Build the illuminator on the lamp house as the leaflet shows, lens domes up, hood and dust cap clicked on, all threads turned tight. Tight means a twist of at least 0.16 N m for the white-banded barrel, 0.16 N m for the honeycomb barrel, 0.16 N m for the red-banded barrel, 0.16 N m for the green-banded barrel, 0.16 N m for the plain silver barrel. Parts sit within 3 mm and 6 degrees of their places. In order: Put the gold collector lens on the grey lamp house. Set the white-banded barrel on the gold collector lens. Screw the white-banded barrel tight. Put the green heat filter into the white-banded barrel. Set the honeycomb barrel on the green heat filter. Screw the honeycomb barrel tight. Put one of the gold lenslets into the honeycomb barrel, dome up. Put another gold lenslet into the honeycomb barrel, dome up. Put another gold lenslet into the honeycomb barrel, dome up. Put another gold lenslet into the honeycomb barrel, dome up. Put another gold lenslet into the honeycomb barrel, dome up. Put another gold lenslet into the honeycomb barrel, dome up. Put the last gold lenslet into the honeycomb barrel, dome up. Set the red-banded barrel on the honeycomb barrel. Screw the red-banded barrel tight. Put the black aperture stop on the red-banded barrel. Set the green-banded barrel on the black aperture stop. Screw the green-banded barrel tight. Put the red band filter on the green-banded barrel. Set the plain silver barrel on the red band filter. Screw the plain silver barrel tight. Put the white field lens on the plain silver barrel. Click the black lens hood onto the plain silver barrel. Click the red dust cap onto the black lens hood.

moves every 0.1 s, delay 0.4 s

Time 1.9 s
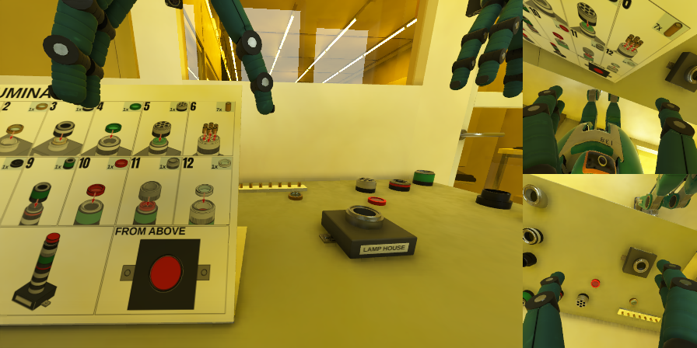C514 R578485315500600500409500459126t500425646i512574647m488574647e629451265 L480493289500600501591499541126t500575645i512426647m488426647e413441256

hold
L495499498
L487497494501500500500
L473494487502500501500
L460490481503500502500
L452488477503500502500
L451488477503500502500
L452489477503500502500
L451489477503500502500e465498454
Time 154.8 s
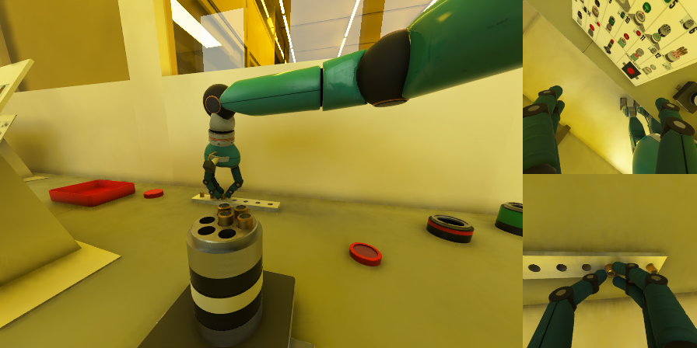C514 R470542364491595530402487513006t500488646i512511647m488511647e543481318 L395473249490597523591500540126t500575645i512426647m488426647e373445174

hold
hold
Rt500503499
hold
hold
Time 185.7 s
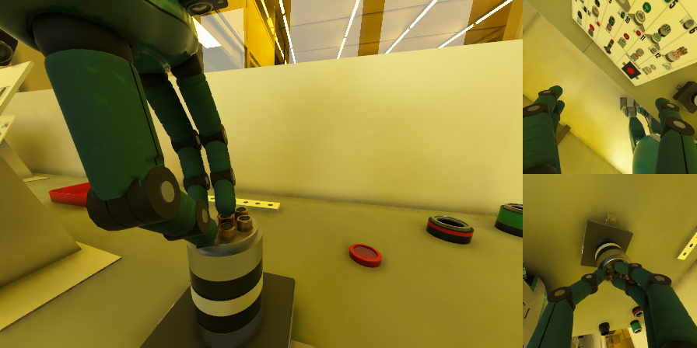C514 R487515275520595522494479598012t500485646i512515647m488512646e531447310 L395473249490597523591500540126t500575645i512426647m488426647e373445173

hold
R500497499t500499499i500502500m500502500
R499493498
R497486497t500499500
R494483500500498500500
R489489518498489500500
R484499539497480500500
R483508550497477499500
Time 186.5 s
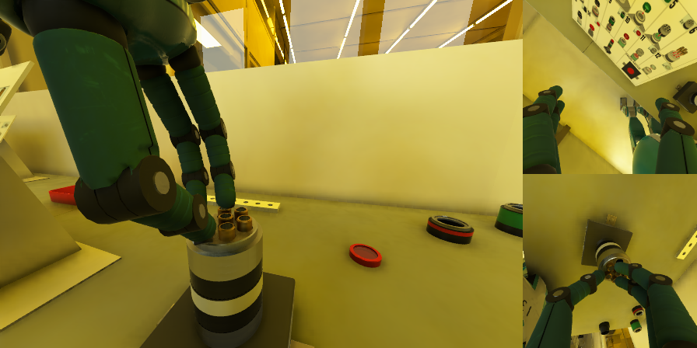C514 R487514275520595522494479598014t500484645i512515646m488515646e531446310 L395473249490597523591500540126t500575645i512426647m488426647e373445173

R484512551497476499500
R484514550498475500500e516514508
R484515550499475500500
R485515550499476500500
R485516550500475500500
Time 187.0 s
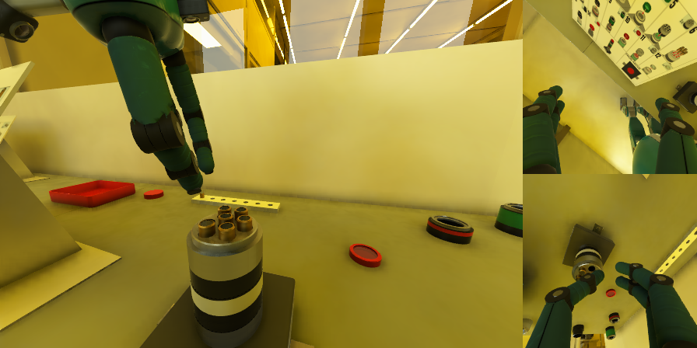C514 R480510289515596523470482594015t500483646i512516647m488515646e535448312 L395473249490597523591500540126t500575645i512426647m488426647e373445173

R484517550500475500500
R484517550501475500500
R484517549501475500500e497512501
R484517549502475500500e494511500
R484517549503475500500
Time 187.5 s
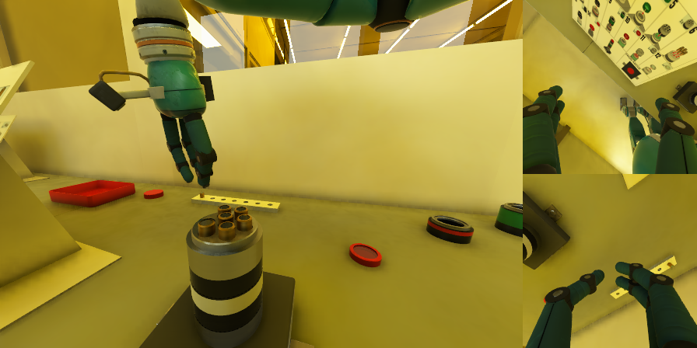C514 R470519319503597524427486567015t500484646i512516647m488515646e541459316 L395473249490597523591500540126t500575645i512426647m488426647e373445173

R485519550503475499500
R484517549503476499500
R485516546504477500500
R488513536504481500500
R492508523503488500500
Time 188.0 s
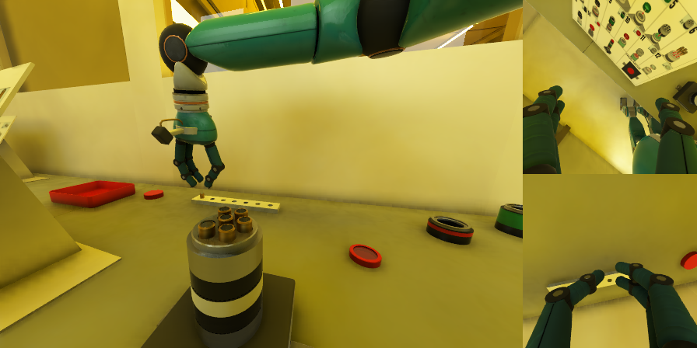C514 R461529347493596526404486526015t500484646i512516647m488516646e537467316 L395473249490597522591500540126t500575645i512426647m488426647e373445173

R494503511502494500500
hold
hold
R500500500500500501500
hold
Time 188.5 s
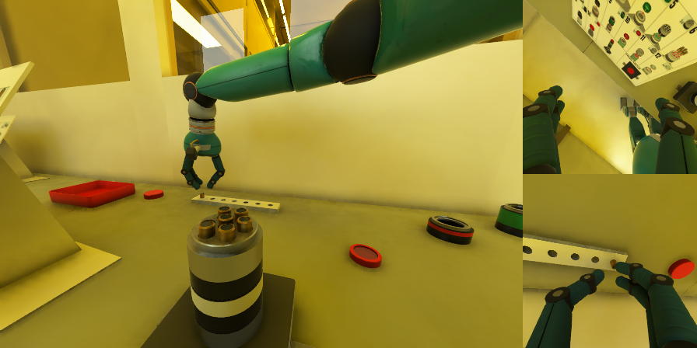C514 R455536367486595527401487493015t500484646i512516647m488516646e528474313 L395473249490597523591500540126t500575645i512426647m488426647e373445173

hold
hold
R497508503
R494516506500500499500
R495516504
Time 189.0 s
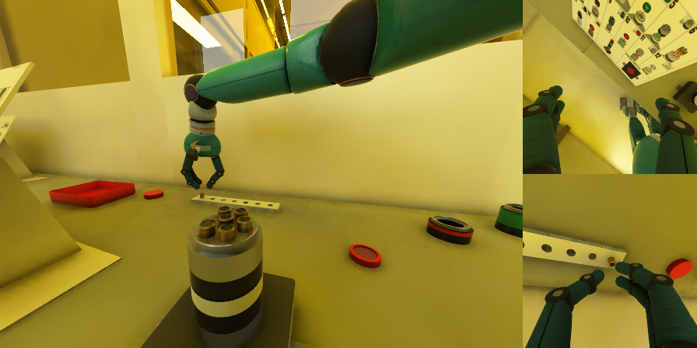C514 R455536367485595527401486492015t500484646i512516647m488516646e528474314 L395473249490597523591500540126t500575645i512426647m488426647e373445173

R498510501
R500506500
R500505500
hold
hold
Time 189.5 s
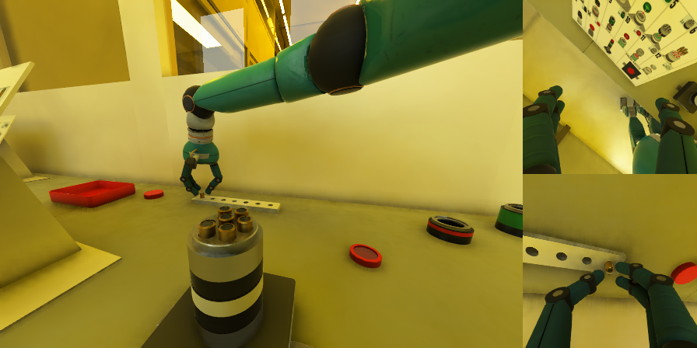C514 R453541369486595527401487492015t500484646i512516647m488516646e524478312 L395473249490597522591500540126t500575645i512426647m488426647e374445173

R500501500
R501500499
hold
R500499500t500499500
hold
hold
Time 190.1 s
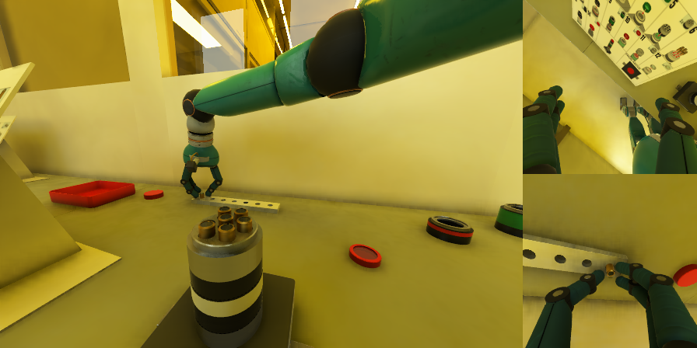C514 R453543369486595527401487492015t500484646i512516647m488516646e524479312 L395473249490597523591500540126t500575645i512426647m488426647e373445173

R500500500t500505500i500496500m500496500
Ri500495500m500495500
Rt500505500
Rt500505500i500495500m500495500
Rt500505500i500495500m500495500
Rt500500499i500500499m500495500
Rt500499499i500500499m500495500
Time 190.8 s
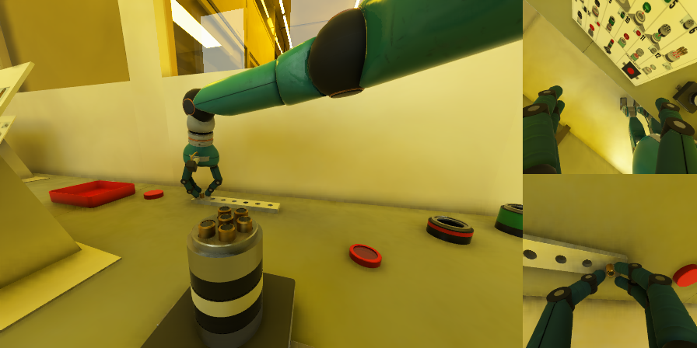C514 R453543368486595527401487492008t500487646i512513647m488512647e524478312 L395473249490597523591500540126t500575645i512426647m488426647e373445173

Rt500505498i500495498m500499499
Rt500507498m500499499
hold
Rt500504499
hold
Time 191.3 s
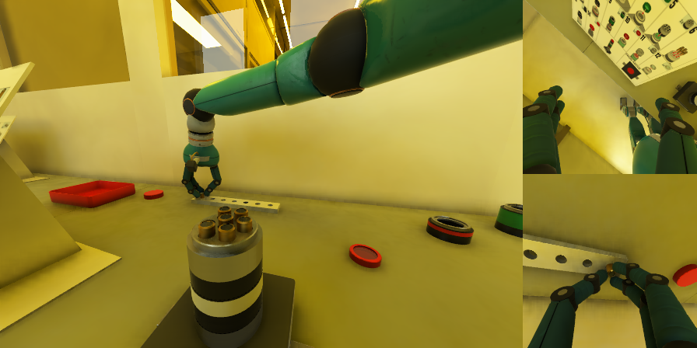C514 R453543368486595527401487492004t500488646i512512647m488506647e524478312 L395473249490597523591500540126t500575645i512426647m488426647e373445173

hold
R500496500i500494498
R500491500
R500483500
R501477498500498500500e506484503
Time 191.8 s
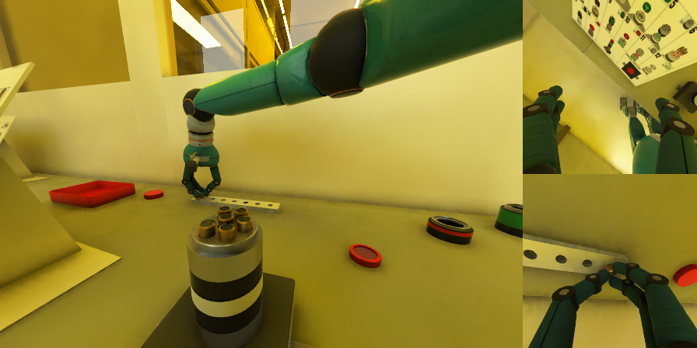C514 R453543368486595527401487492001t500491645i512512647m488505646e524478312 L395473249490597523591500540126t500575645i512426647m488426647e373445173

R506471486500489500500e524479509
R511469472499478500500e541479512
R515468463499473501500e546480511
R517472457499472500500
R516475455499471500500
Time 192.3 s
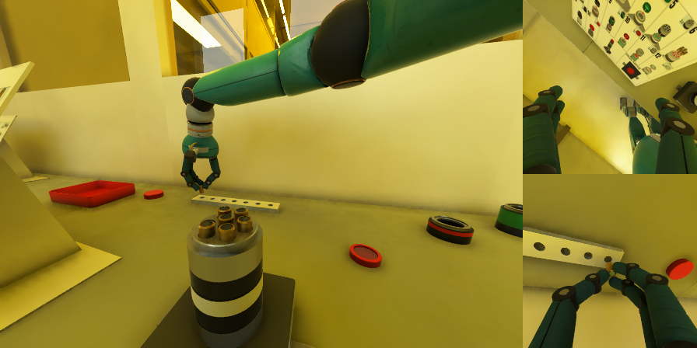C514 R454534367485595527401487488001t500491646i512512647m488506646e529472314 L395473249490597523591500540126t500575645i512426647m488426647e373445173

R516478454499471500500
R517480453499471500500
R517482452499471500500e527490499
R517484452499471500500e524490498
R517485452499472499500
